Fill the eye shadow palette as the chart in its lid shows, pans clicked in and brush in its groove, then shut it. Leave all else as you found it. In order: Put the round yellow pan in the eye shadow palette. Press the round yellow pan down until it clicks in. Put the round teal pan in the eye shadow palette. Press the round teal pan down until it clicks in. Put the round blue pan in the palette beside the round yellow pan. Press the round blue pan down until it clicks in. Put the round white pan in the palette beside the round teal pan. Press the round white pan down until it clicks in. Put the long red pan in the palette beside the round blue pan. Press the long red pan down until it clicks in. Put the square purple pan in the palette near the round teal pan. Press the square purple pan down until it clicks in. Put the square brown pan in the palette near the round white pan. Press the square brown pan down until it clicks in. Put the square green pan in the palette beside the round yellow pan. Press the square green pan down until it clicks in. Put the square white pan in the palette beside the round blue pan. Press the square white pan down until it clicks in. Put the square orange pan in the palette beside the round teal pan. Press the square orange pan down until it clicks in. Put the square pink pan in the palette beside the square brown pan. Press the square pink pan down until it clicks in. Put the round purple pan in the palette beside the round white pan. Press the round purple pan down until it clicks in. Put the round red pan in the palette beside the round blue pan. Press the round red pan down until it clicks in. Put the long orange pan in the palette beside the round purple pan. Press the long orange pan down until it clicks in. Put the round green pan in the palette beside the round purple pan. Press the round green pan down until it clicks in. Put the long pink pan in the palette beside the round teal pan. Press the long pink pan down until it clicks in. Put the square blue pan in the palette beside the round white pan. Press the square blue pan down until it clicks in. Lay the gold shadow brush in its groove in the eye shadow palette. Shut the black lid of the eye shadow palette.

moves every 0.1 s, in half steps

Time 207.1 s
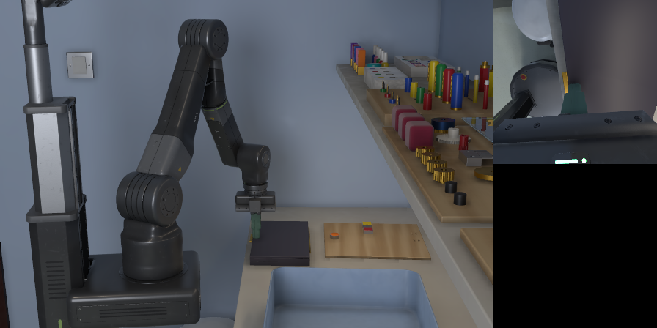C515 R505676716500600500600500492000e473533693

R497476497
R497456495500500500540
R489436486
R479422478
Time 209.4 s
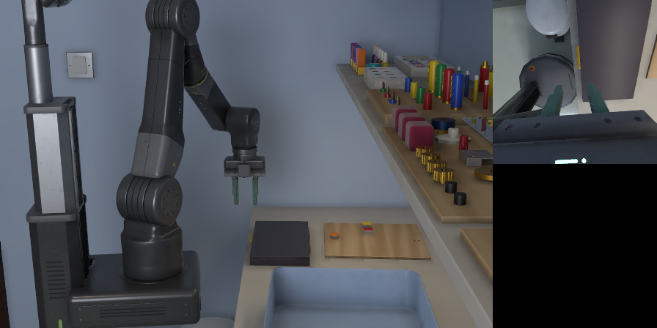C515 R498648709500600500600500492040e456518667

done
